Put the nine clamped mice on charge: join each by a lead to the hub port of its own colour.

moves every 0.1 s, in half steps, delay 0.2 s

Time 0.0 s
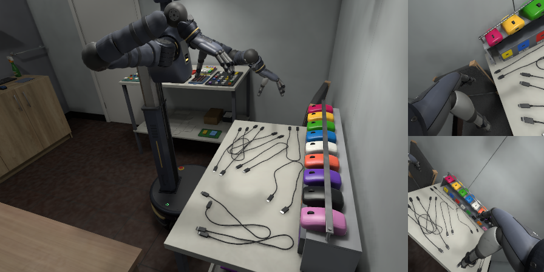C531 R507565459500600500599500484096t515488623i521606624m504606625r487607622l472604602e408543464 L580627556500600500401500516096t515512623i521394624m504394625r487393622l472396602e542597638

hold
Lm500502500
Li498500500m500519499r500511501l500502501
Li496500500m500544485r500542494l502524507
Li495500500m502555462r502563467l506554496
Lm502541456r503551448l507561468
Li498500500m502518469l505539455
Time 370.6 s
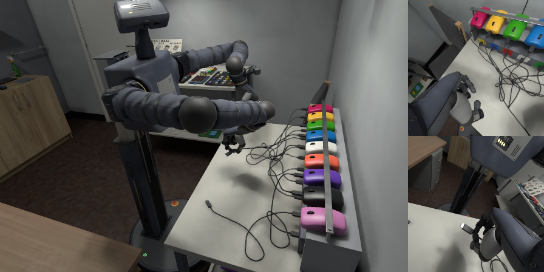C531 R520639446490599493422496563000t518537607i519551608m506545563r490543556l478542551e495566385 L542623491484589457428460443010t517470607i518435608m506456574r490460566l479461559e542572577

R551482430500450500500
R551488432500452500500
R544492440498460499500e515492526
R533494454498468499500e513484525
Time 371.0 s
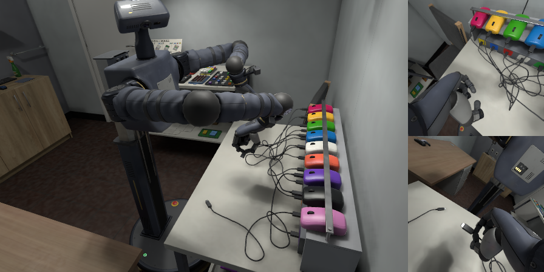C531 R531632431493599491405496531000t517538607i519552609m506545563r490543556l478542551e498564390 L542623491484589457428460443010t517470607i518435608m506456574r490460566l479461559e542572577

R519496474498480499500t502517489i504484487e504486514
Rt502515491i503485489
Rt501510494i502489493m500501499l500500499
Rt501509495i502490494
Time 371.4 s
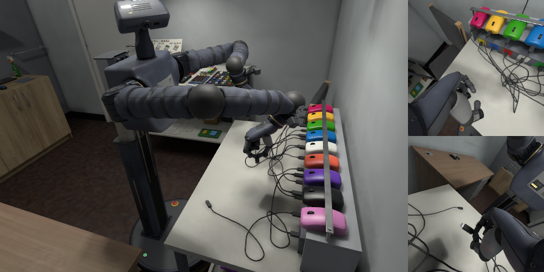C531 R538630421495599490400496508000t517538607i519552609m506545563r490543556l478542551e500562394 L542623491484589457428460443010t517470607i518435608m506456574r490460566l479461559e542572577

hold
Rl501500500
hold
R503500497500496500500
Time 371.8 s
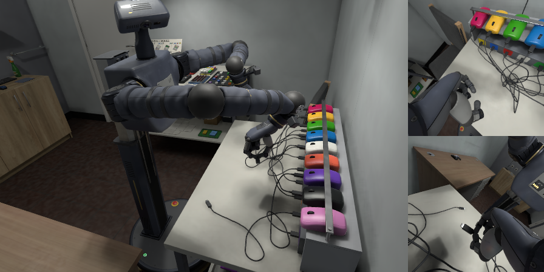C531 R538630421495599489400496508000t517538607i519551609m506546562r490543556l478542550e500562394 L542623491484589457428460443010t517470607i518435608m506456574r490460566l479461559e542572577

R510498488503488499500
R516494482503474499500e505488512
R522490476502460501500e507476523
R527492479502450501500e509480526
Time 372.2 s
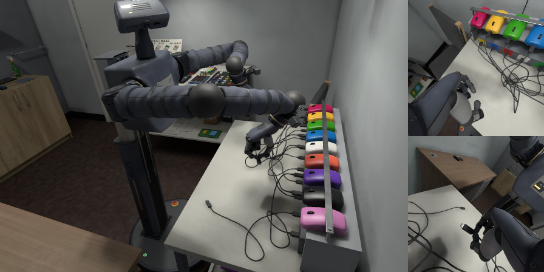C531 R539630420496599490400496504000t517538607i519551609m506546562r490543556l478542550e500562394 L542623491484589457428460443010t517470607i518435608m506456574r490460566l479461559e542572577

R533496489504444501500e512492527
R534500500504442501500t501511493i502489492m500499501l500500501e512496527 L492504491
R533504508504440501500t501509494i502491493e514494529 L479512474499498502500
R534506513504438501500t501509495 L461520456
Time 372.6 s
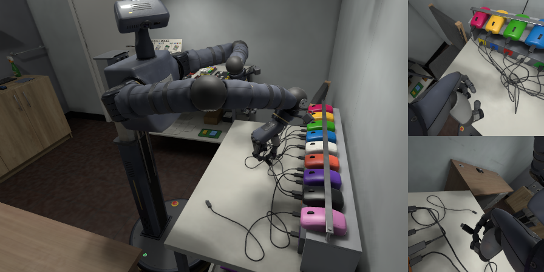C531 R545628416499600491405496469000t517538607i519551609m506546562r490543556l478542550e502559400 L542623491484589457428460443010t517470607i518435608m506456574r490460566l479461559e542572577

R535508515503438503500 L446528439497496501500
R539514514501442503500 L436534430497496503500
R548520513501448503500 L435536427497496503500
R551520510501460503500t501510494i502490493 L443532436497496503500
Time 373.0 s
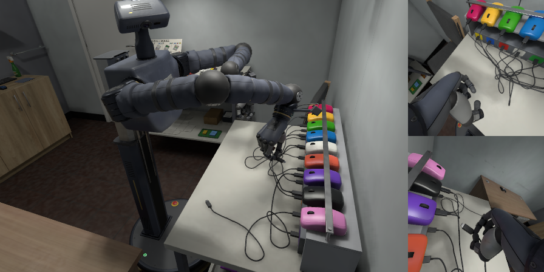C531 R553630419500600494429496430000t517538607i519551609m506545563r490543556l478542551e505558406 L535627482484588456430458442010t517470607i518435608m506456574r490460566l479461559e546575565

R546514502502476501500 L455524450
R530506497500490500500t502512493i503488492 L472514468497498501500
Rt501511494i502489493 L487506488
R502500501t501509495i502491494 L496502499499500502500
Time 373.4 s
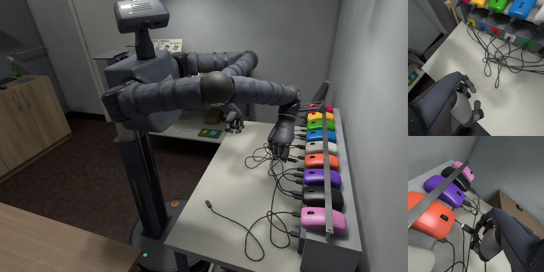C531 R563634420500600495453496412000t518538607i519551609m506545563r490543556l478542551e508561412 L523634469484587454432456441010t517470607i518435608m506456574r490460566l479461559e549580545

R499500502501500498500
hold
hold
R501498498498494499500
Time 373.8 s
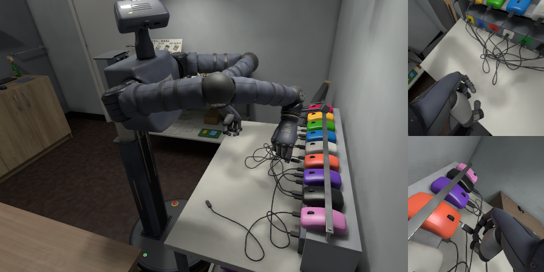C531 R565634420500600495454496411000t517538607i519551609m506545563r490543556l478542551e508562413 L521635467483587453433455441010t517470607i518435608m506456574r490460566l479461559e549581543

R503498499496486499500
R502500501495484496500
R503500499495486496500
R503500499494486498500
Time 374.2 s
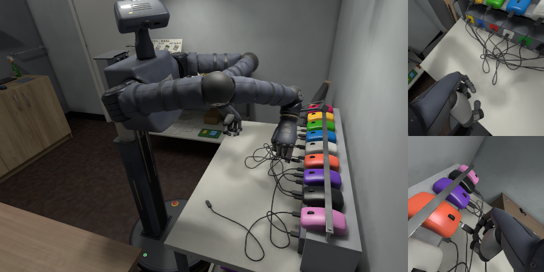C531 R565634420501600494459495409000t517538607i519551609m506545563r490543556l478542551e508561413 L521635467483587453433455441010t517470607i518435608m506456574r490460566l479461559e549581543

R503500499494486498500
R503498499496490499500
R503498499
hold
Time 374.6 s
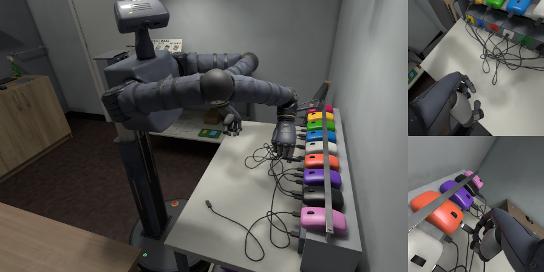C531 R566634420504599490469492405000t517538607i519551609m506545563r490543556l478542551e508559412 L521635467483587453433455441010t517470607i518435608m506456574r490460566l479461559e549581543

hold
hold
R500500500507500498500
R499500497514500496500
